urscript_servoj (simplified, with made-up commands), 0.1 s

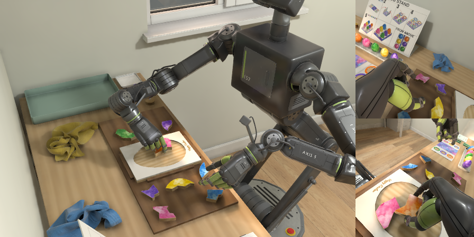R joints 59 16 -43 64 87 -104 -51, 478 -74 63, -34 -7 -94, -15 99 -2, 31, tips 15 15 124, 15 78 125, 7 45 62, -10 43 56, -22 42 50. L joints 22 65 -30 135 26 -57 115, 473 206 140, 43 -66 -61, -83 -56 1, 31, tips 15 -15 125, 15 -79 125, 6 -44 74, -10 -40 66, -22 -39 59. Torso joints 347. Base. Camera 1010 866 953, -45 -68 -58, -84 55 0
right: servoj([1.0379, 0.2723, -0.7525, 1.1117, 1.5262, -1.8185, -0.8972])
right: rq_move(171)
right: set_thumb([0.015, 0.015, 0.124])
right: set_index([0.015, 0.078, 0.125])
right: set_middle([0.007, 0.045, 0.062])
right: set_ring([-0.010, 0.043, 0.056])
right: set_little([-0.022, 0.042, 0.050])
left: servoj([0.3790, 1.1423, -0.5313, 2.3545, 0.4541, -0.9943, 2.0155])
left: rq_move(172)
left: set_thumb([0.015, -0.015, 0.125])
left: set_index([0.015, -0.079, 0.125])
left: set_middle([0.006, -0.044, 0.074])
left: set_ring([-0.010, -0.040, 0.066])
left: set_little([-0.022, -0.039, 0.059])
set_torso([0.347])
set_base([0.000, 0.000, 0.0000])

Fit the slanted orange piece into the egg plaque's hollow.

right: servoj([1.0711, 0.2594, -0.8044, 1.0589, 1.5564, -1.8087, -0.9422])
right: rq_move(212)
right: set_thumb([0.015, 0.027, 0.123])
right: set_index([0.016, 0.066, 0.123])
right: set_middle([0.007, 0.045, 0.063])
left: servoj([0.3821, 1.1424, -0.5308, 2.3565, 0.4573, -0.9975, 2.0147])
left: rq_move(173)
left: set_index([0.015, -0.080, 0.125])
left: set_ring([-0.010, -0.040, 0.065])
left: set_little([-0.021, -0.039, 0.059])
